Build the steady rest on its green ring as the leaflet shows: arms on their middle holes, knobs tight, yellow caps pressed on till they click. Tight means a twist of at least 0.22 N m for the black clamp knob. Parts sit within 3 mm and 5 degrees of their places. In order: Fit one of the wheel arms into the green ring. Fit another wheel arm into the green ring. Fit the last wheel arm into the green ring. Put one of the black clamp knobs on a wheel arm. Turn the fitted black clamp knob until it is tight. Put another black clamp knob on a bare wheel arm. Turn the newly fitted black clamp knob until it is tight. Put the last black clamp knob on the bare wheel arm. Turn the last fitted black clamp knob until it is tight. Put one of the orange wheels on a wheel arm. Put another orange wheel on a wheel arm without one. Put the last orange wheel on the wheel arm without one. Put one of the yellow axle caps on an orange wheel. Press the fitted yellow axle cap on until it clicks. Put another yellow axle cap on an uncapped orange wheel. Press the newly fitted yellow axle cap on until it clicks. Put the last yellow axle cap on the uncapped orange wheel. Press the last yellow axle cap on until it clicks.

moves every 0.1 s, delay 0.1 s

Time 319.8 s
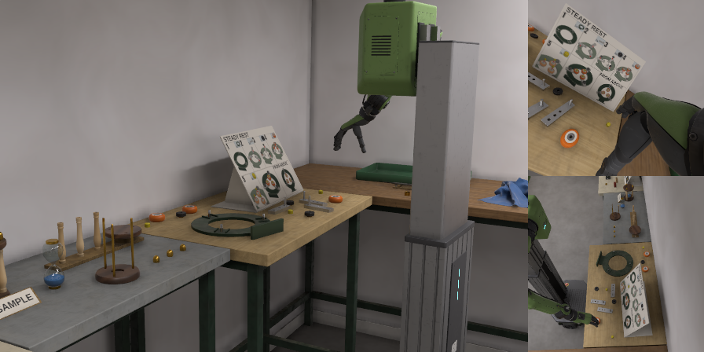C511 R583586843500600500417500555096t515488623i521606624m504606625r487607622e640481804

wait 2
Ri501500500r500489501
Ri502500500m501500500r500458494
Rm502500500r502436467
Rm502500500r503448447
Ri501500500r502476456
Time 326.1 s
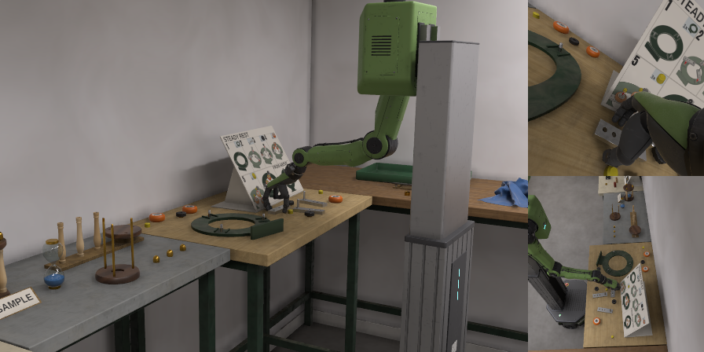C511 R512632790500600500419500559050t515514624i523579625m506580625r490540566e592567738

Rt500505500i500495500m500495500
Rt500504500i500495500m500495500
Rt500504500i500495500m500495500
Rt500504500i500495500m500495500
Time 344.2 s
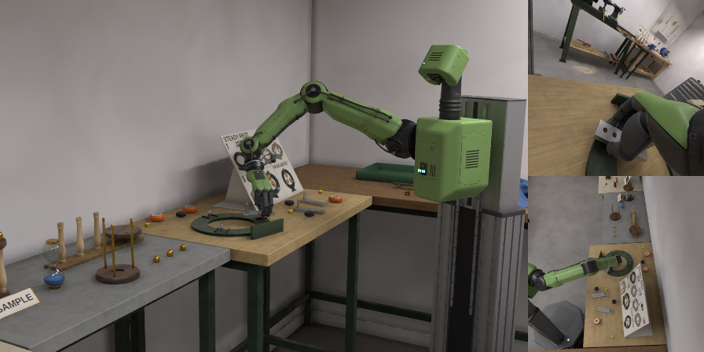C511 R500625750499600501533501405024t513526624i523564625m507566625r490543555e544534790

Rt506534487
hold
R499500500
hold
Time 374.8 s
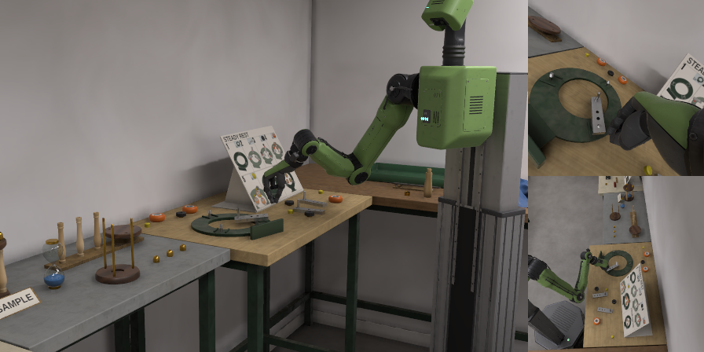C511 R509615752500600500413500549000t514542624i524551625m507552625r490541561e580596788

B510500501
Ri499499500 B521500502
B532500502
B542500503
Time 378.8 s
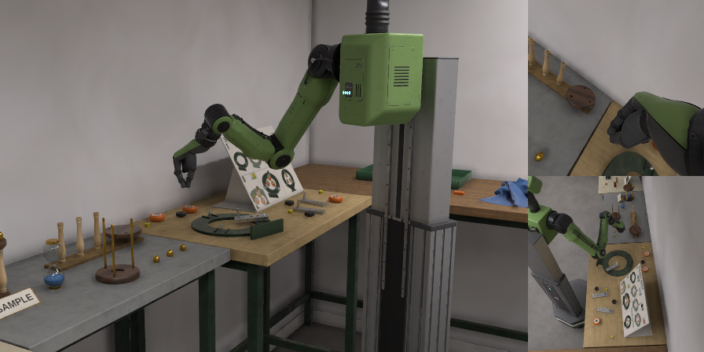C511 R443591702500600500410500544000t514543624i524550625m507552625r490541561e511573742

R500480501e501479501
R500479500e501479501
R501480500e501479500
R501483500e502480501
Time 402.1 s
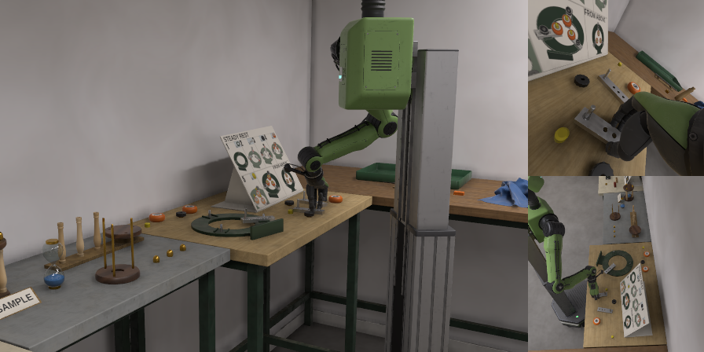C511 R546632788500600500539500592024t515526624i524565625m506565625r490540563e601553778

Rt504535486r500500497
hold
R500498500500499500500i497482493r500501497
R500487501500493500500
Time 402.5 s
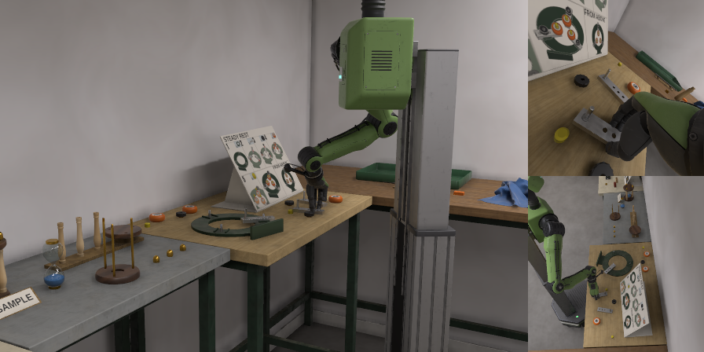C511 R546632788500600500538500592024t515526624i524564626m507565625r490540559e601553778

R499475501500486500500
R496466502500479501500r500501498
R490463503500475501500
R475469504500473502500
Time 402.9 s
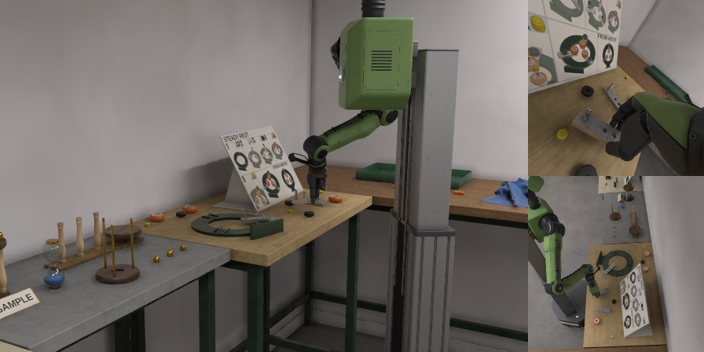C511 R544621789499600500515500599024t515526624i524564626m507565625r490542557e603544787

R460477506501473503500
R451480506501473503500
R449480504502474504500
R450478500503474503500
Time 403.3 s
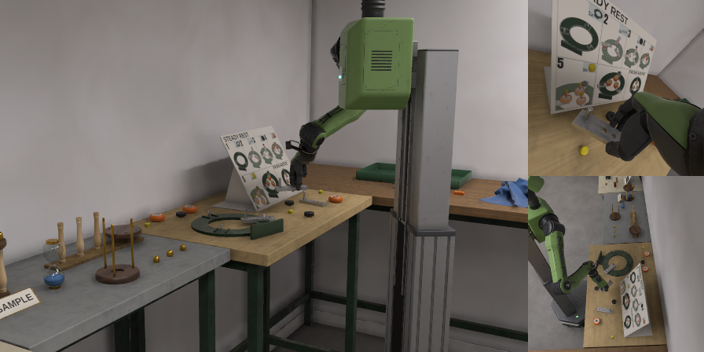C511 R527610791495600501474498597024t515526624i524564626m507565625r490542556e593530801

R452477497503473503500
R452476494503472503500t506535486r500501500
R452476492504472503500
R451477491504473503500
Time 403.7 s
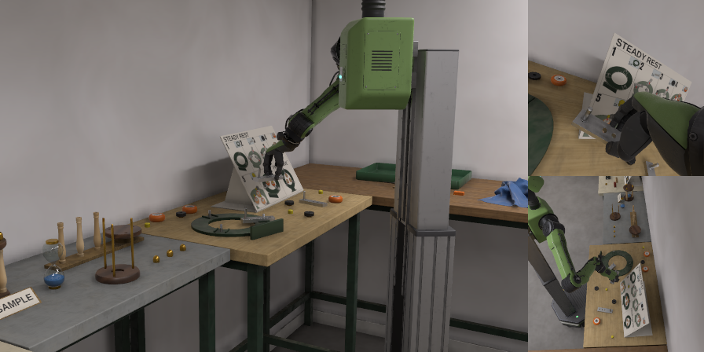C511 R506601789490599503438492578024t515526624i524564626m507565625r490542556e578519809

R452477489503473504500
R452476487502473504500
R452475486501473504500
R453474484500473503500
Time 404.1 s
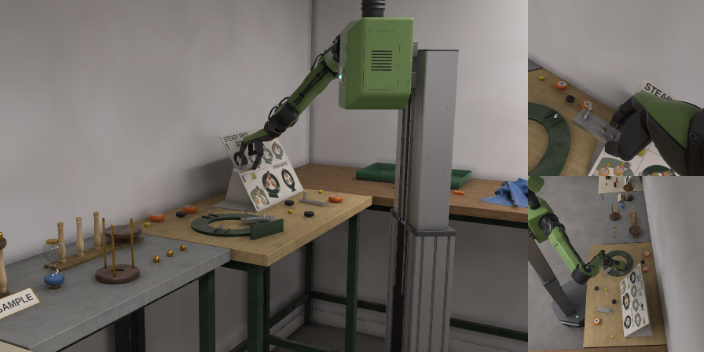C511 R485591784484599502412485546024t516526624i524564626m507564625r490543556e561505812

R455473483500473502500
R458471481501473502500
R461468480501472501500
R466467479501472500500
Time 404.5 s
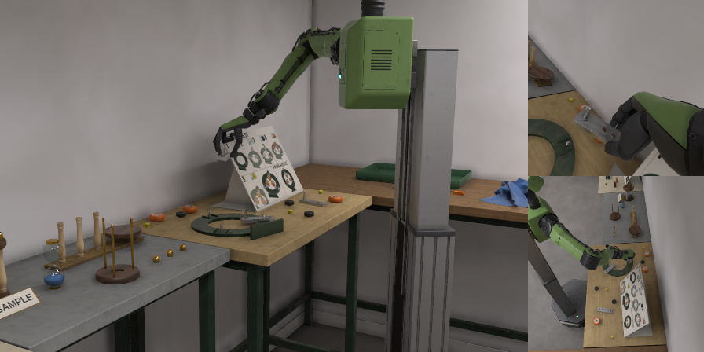C511 R466579777482598496402483507024t517526624i524564626m507564625r490543556e544488810

R470464478502473499500
R475463477503473497500
R479461476503473496500
R485460476504474495500
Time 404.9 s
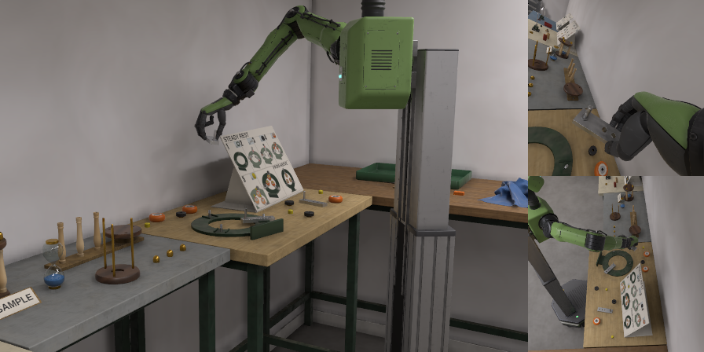C511 R455565768487599494406486470024t517526624i524564626m507564625r490543556e530470802

R490459477505475494500
R495464481505479494500
R498473485504484495500
R500485492502492497500
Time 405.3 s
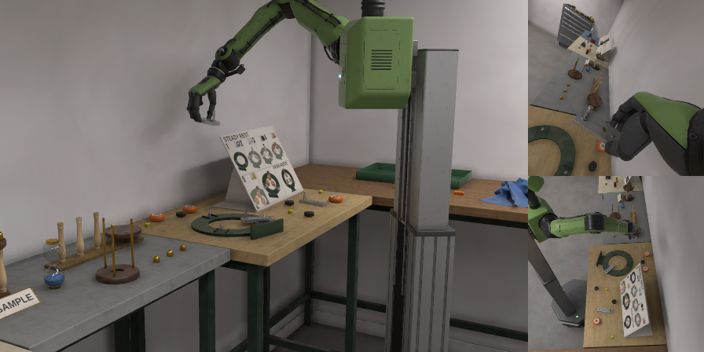C511 R450548758498600499424498435024t517526624i524564626m507564625r490543556e522454789

hold
hold
hold
hold
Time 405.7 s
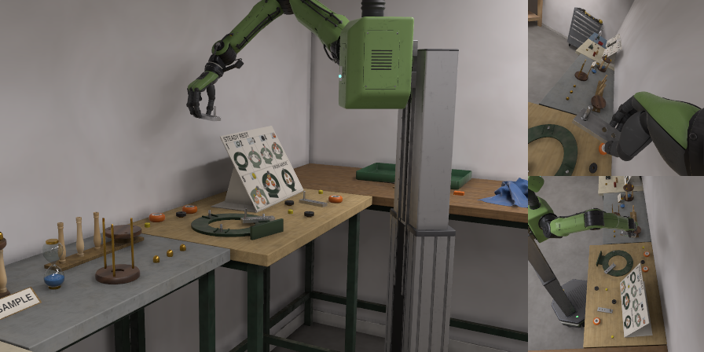C511 R450545757500600500426500432024t517526624i524564626m507564625r490543556e521451786

R500501499e500503500
R500505499e500506499
R500510500e500511499
R500514500e500515499
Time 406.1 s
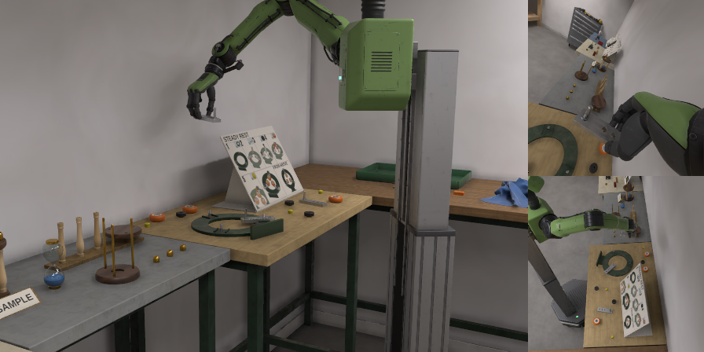C511 R450547757500600500426500432024t517526624i524564626m507564625r490543556e521452786

R500518500e500518499
R500521499e499520499
R500524499e499522499
R500526499e498523499
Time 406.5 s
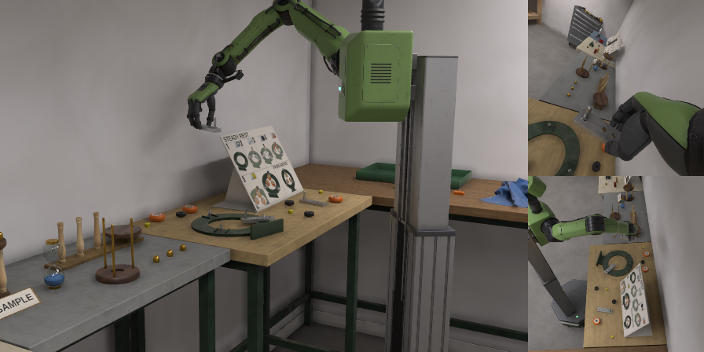C511 R450556757500600500426500432024t517526624i524564626m507564625r490543556e521460786

R500525500e499523500
R499523500e499522500
R499522500e500521500
R499521499e500521499
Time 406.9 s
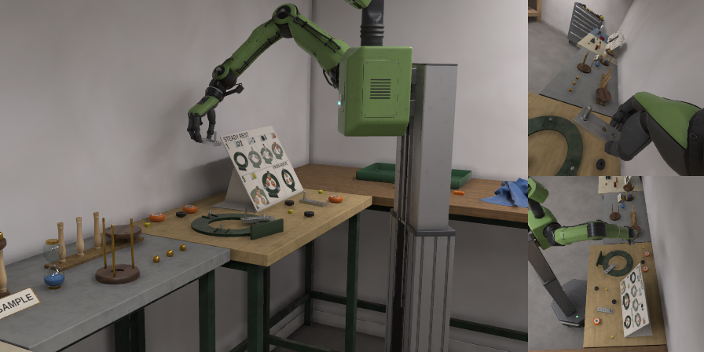C511 R450567757500600501426500433024t517526624i524564626m507564625r490543556e520470786

R500523499e499522500
R500523499e499522500
R500523499499499500500e499522500
R499522499t503535486e500522499
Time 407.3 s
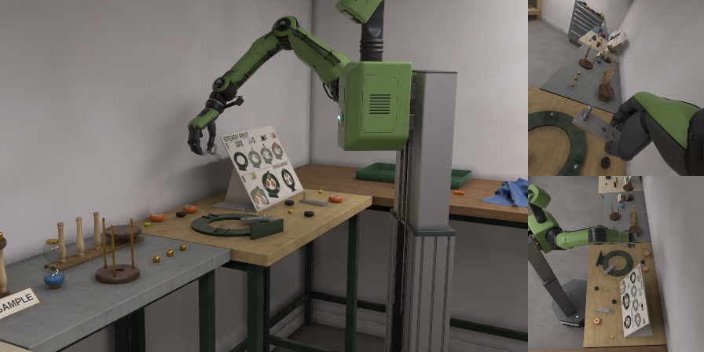C511 R450577757500600501426500432024t517526624i524564626m507564625r490543556e520480786

R499522499e499522499
R499523499e499522499
R499523500e499522500
R499523500e500522500
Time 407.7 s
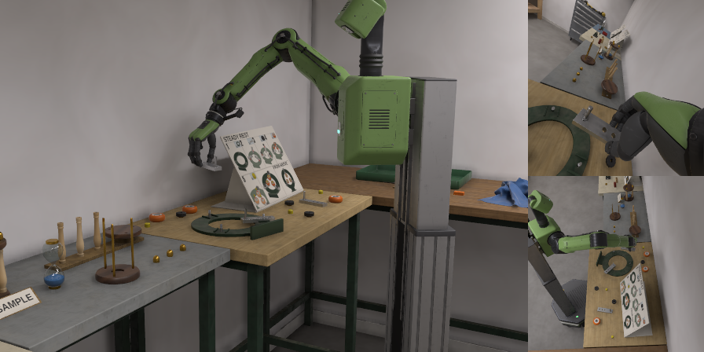C511 R450587757500600501426500432024t516526624i524564626m507565625r490543556e520490786

R499522499e500522500
R499521499e500521499
R499522499e499522499
R499523499e499522500
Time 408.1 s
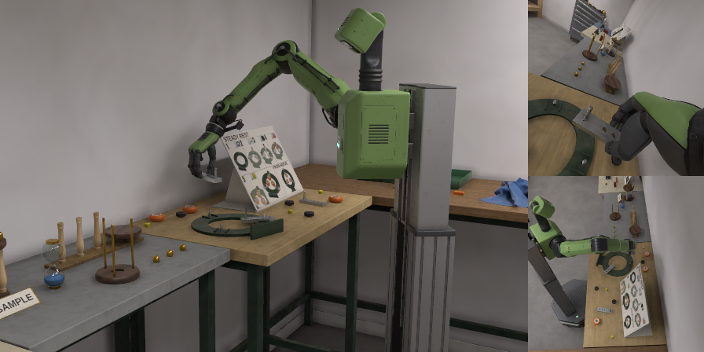C511 R450596757500600501426500432024t516526624i524564626m507565625r490543556e520500786

R499523499e499522500
R499522499e500522500
R499522499e500522500
R499522499e500522500
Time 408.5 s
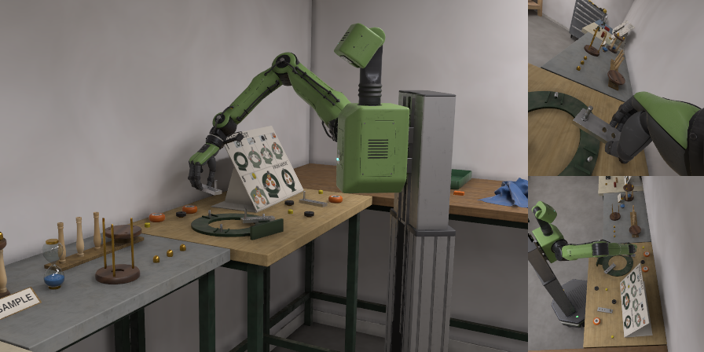C511 R450606757500600501426500432024t516526624i524564626m507565625r490543556e520510786

R499522499e500522500
R499520500e500521500
R499517500e501520500
R500512499e501515500
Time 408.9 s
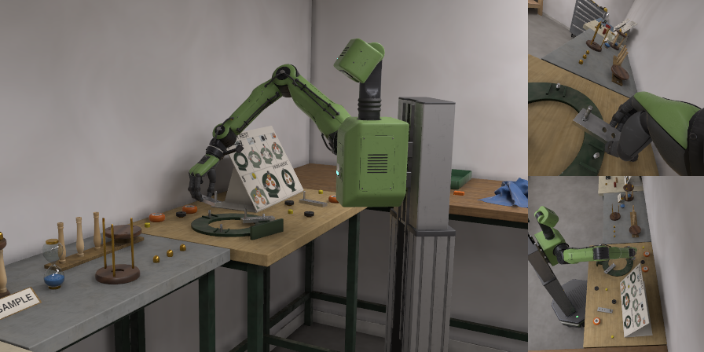C511 R450616757500600500427500432024t516526624i524564626m507565625r490543556e520520786

R500508499e500508500
hold
hold
hold
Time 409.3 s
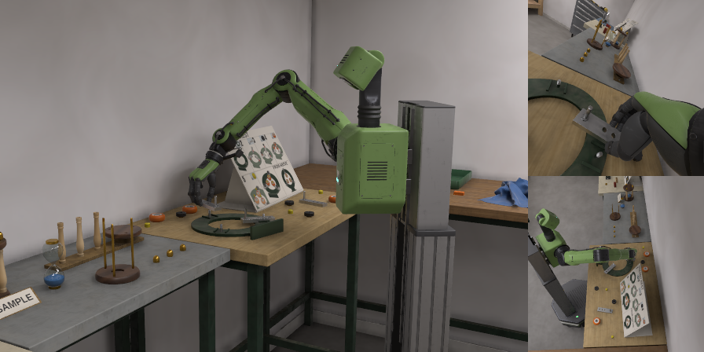C511 R450618757500600500427500432024t516526624i524564626m507565625r490543556e521524786

hold
R504502503500496500500
R507503505500491500500
R510505508500487500500
R510506509500486500500
